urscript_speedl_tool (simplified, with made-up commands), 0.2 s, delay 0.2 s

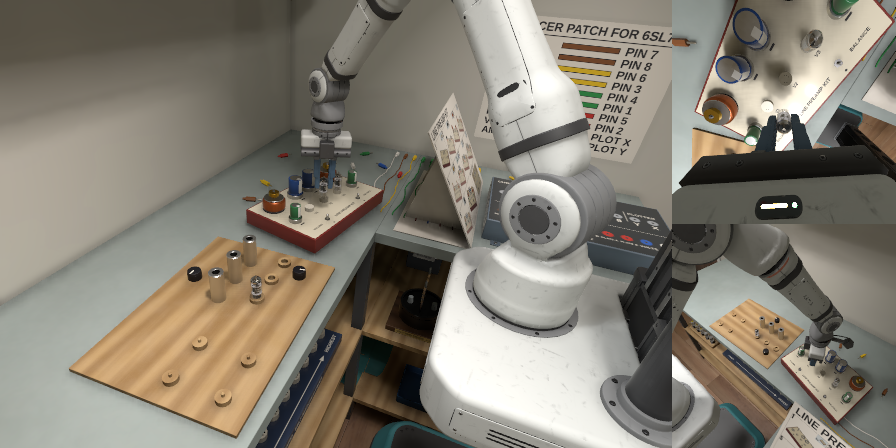R -4 415 862, 0 100 -1, 100 0 9, 20. Base. Camera 537, 3 52 85, 100 -6 0

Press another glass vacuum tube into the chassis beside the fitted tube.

speedl(in_tool([0.053, 0.005, 0.042, 0.00, 0.00, 0.00]), a=5)
rq_move(232)
set_base([0.000, 0.000, 0.00])
